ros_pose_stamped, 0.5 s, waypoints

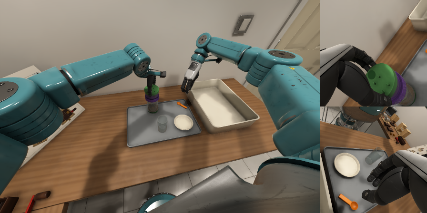R 512 -360 968, 0 2 -100, -42 91 2, 20, tips 15 29 125, 21 64 126, 4 64 126. L 575 -175 989, -1 -2 -100, -86 51 0, 68, tips 15 -4 124, 22 -88 126, 4 -88 125. Base. Head -24 47. Camera 152 -33 1333, 62 -28 -73, -41 -91 0
right_pose: {position: {x: 0.5117, y: -0.3595, z: 0.9679}, orientation: {x: 0.217, y: -0.976, z: -0.009, w: 0.000}}
right_gripper: {position: 0.0199}
right_thumb: {thumb_x: 0.0148, thumb_y: 0.0291, thumb_z: 0.1247}
right_index: {index_x: 0.0208, index_y: 0.0639, index_z: 0.1256}
right_middle: {middle_x: 0.0037, middle_y: 0.0641, middle_z: 0.1258}
left_pose: {position: {x: 0.5747, y: -0.1754, z: 0.9888}, orientation: {x: 0.496, y: -0.868, z: 0.006, w: 0.008}}
left_gripper: {position: 0.0684}
left_thumb: {thumb_x: 0.0150, thumb_y: -0.0044, thumb_z: 0.1245}
left_index: {index_x: 0.0220, index_y: -0.0879, index_z: 0.1255}
left_middle: {middle_x: 0.0043, middle_y: -0.0877, middle_z: 0.1251}
base: {forward: 0.0000, left: 0.0000, turn_left: 0.000}
head: {pan: -0.423, tilt: 0.825}

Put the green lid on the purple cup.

right_pose: {position: {x: 0.5116, y: -0.3598, z: 0.9680}, orientation: {x: 0.217, y: -0.976, z: -0.009, w: 0.001}}
right_gripper: {position: 0.0203}
right_thumb: {thumb_x: 0.0148, thumb_y: 0.0292, thumb_z: 0.1247}
right_index: {index_x: 0.0209, index_y: 0.0638, index_z: 0.1256}
right_middle: {middle_x: 0.0037, middle_y: 0.0647, middle_z: 0.1258}
left_pose: {position: {x: 0.5742, y: -0.1758, z: 0.9724}, orientation: {x: 0.496, y: -0.868, z: 0.005, w: 0.007}}
left_gripper: {position: 0.0525}
left_thumb: {thumb_x: 0.0189, thumb_y: -0.0463, thumb_z: 0.1165}
left_index: {index_x: 0.0200, index_y: -0.0614, index_z: 0.1220}
left_middle: {middle_x: 0.0043, middle_y: -0.0742, middle_z: 0.1236}
